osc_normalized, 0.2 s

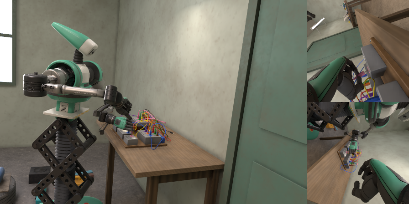R 437 -347 260, 61 40 -68, -46 88 11, 10, tips 17 30 106, 17 65 108, 6 43 74, -10 40 66, -21 39 60. L 408 29 93, 81 48 -34, -54 84 -11, 0, tips 21 -35 106, 19 -56 108, 6 -46 62, -10 -43 56, -22 -42 51. Base. Camera 629 -1524 545, -7 98 -16, 99 9 9

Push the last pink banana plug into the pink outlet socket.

[0.000, 0.000, 0.000, 0.000, 0.000, 0.000, 0.79, 0.000, 0.000, 0.000, 0.000, 0.000, 0.000, 0.000, 0.000, 0.000, 0.000, 0.000, 0.000, 0.000, 0.000, 0.000, -0.003, -0.007, -0.014, 0.000, 0.000, 0.000, 1.00, 0.000, 0.000, 0.000, 0.000, 0.000, 0.000, 0.000, 0.000, 0.000, 0.000, 0.000, 0.000, 0.000, 0.000, 0.000, 0.000, 0.000, 0.000]
